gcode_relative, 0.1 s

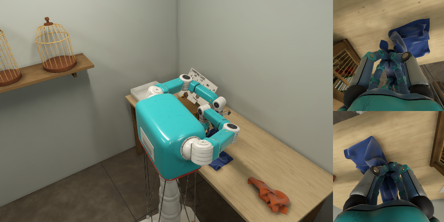R 336 138 168, 1 -1 -100, 79 61 0, 4, tips 0 -3 123, 6 0 123, 0 14 121, -13 0 123. L 452 143 186, 0 0 -100, 61 -79 0, 5, tips 0 8 122, 9 0 121, 0 -10 123, -10 0 123. Base. Camera -450 -963 1353, 34 73 -59, 90 -43 -2

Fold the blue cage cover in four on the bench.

T1 G91 G1 X-1.0 Y1.7 Z1.2 A1.0 B0.1 C0.3 S0.1
T2 G91 G1 X-1.5 Y3.1 Z0.7 A0.8 B0.0 C0.5 S0.0
